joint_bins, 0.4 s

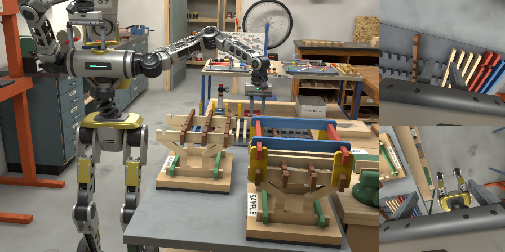R joints 145 1 -101 67 145 -104 67, 339 42 452, 0 0 -100, 0 -100 0, 110. L joints 47 126 -77 80 119 -73 -49, 112 690 155, -1 0 -100, -3 -100 1, 33. Torso joints 438. Base. Camera 1816 579 661, -94 -10 -32, -11 99 1

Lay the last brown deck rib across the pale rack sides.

128 128 128 128 128 128 128 255 158 109 76 60 139 130 66 76 128 128 128 128
